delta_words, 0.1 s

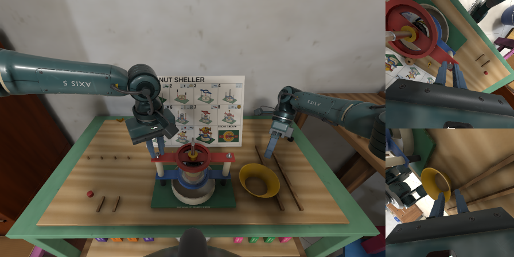R 270 453 399, -28 84 -47, 43 55 72, 25. L -102 355 321, -1 100 1, -88 0 -48, 15. Base. Head 0 40. Camera 549, 0 64 77, 100 0 0

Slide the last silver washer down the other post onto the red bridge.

R right 0 tipaway 0 L left 1 down 7 tipaway 0 close 2 B500500500 E500500
